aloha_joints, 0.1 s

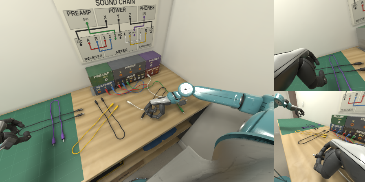R joints -7 70 -7 117 107 -46 -11, 351 -252 30, -30 54 -79, 87 49 0, 0, tips 18 39 105, 20 60 107, 7 44 62. L joints 31 54 -31 130 17 -69 78, 525 242 119, 38 -28 -88, -90 -32 -29, 12, tips 17 -28 107, 17 -66 108, 6 -44 74. Torso joints 274. Base. Head -31 45. Camera 151 -42 511, 61 -36 -71, -52 -86 0
[0.533, 0.938, -0.543, 2.271, 0.290, -1.199, 1.359, 0.12, 0.017, -0.028, 0.107, 0.017, -0.066, 0.108, 0.006, -0.044, 0.074, -0.125, 1.217, -0.119, 2.038, 1.860, -0.797, -0.193, 0.00, 0.018, 0.039, 0.105, 0.020, 0.060, 0.107, 0.007, 0.044, 0.062, 0.274, 0.000, 0.000, 0.000, -0.542, 0.785]

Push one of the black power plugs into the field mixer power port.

[0.533, 0.938, -0.544, 2.271, 0.290, -1.198, 1.359, 0.12, 0.017, -0.028, 0.107, 0.017, -0.066, 0.108, 0.006, -0.044, 0.074, -0.123, 1.215, -0.120, 2.036, 1.861, -0.798, -0.195, 0.00, 0.019, 0.049, 0.100, 0.021, 0.050, 0.101, 0.007, 0.044, 0.062, 0.274, 0.000, 0.000, 0.000, -0.539, 0.785]
